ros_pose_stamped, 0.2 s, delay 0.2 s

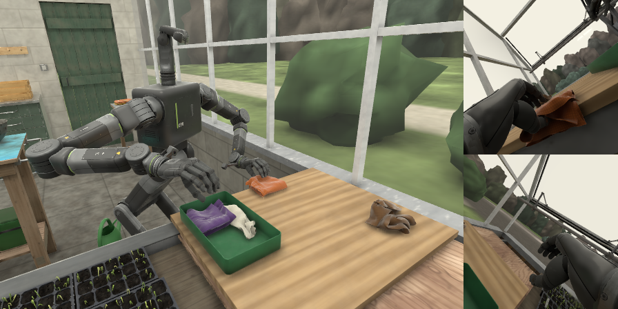R 441 -447 1030, 70 -3 -71, 71 -4 70, 50, tips 15 15 125, 21 79 125, 4 79 126, -12 80 122, -28 81 110. L 389 116 804, 72 -44 -53, -46 28 -85, 30, tips 15 -23 125, 21 -69 127, 4 -66 125, -13 -68 122, -28 -72 110. Base. Camera 782 -996 1379, -41 84 -36, 91 42 -4
right_pose: {position: {x: 0.4409, y: -0.4474, z: 1.0301}, orientation: {x: 0.672, y: 0.636, z: 0.264, w: 0.273}}
right_gripper: {position: 0.0496}
right_thumb: {thumb_x: 0.0152, thumb_y: 0.0146, thumb_z: 0.1247}
right_index: {index_x: 0.0209, index_y: 0.0792, index_z: 0.1254}
right_middle: {middle_x: 0.0038, middle_y: 0.0791, middle_z: 0.1255}
right_ring: {ring_x: -0.0124, ring_y: 0.0797, ring_z: 0.1216}
right_little: {little_x: -0.0276, little_y: 0.0814, little_z: 0.1096}
left_pose: {position: {x: 0.3894, y: 0.1160, z: 0.8045}, orientation: {x: -0.430, y: 0.763, z: -0.422, w: 0.236}}
left_gripper: {position: 0.0297}
left_thumb: {thumb_x: 0.0148, thumb_y: -0.0232, thumb_z: 0.1248}
left_index: {index_x: 0.0212, index_y: -0.0693, index_z: 0.1269}
left_middle: {middle_x: 0.0039, middle_y: -0.0664, middle_z: 0.1253}
left_ring: {ring_x: -0.0126, ring_y: -0.0677, ring_z: 0.1216}
left_little: {little_x: -0.0283, little_y: -0.0718, little_z: 0.1096}
base: {forward: 0.0000, left: 0.0000, turn_left: 0.000}

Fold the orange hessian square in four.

right_pose: {position: {x: 0.4410, y: -0.4474, z: 1.0301}, orientation: {x: 0.672, y: 0.636, z: 0.264, w: 0.272}}
right_gripper: {position: 0.0497}
right_thumb: {thumb_x: 0.0153, thumb_y: 0.0144, thumb_z: 0.1247}
right_index: {index_x: 0.0208, index_y: 0.0793, index_z: 0.1254}
right_middle: {middle_x: 0.0038, middle_y: 0.0792, middle_z: 0.1255}
right_ring: {ring_x: -0.0124, ring_y: 0.0799, ring_z: 0.1217}
right_little: {little_x: -0.0275, little_y: 0.0813, little_z: 0.1095}
left_pose: {position: {x: 0.3909, y: 0.1150, z: 0.8082}, orientation: {x: -0.430, y: 0.763, z: -0.422, w: 0.236}}
left_gripper: {position: 0.0339}
left_thumb: {thumb_x: 0.0148, thumb_y: -0.0217, thumb_z: 0.1248}
left_index: {index_x: 0.0210, index_y: -0.0718, index_z: 0.1250}
left_middle: {middle_x: 0.0038, middle_y: -0.0710, middle_z: 0.1250}
left_ring: {ring_x: -0.0126, ring_y: -0.0714, ring_z: 0.1214}
left_little: {little_x: -0.0280, little_y: -0.0743, little_z: 0.1094}
base: {forward: 0.0001, left: 0.0001, turn_left: 0.000}
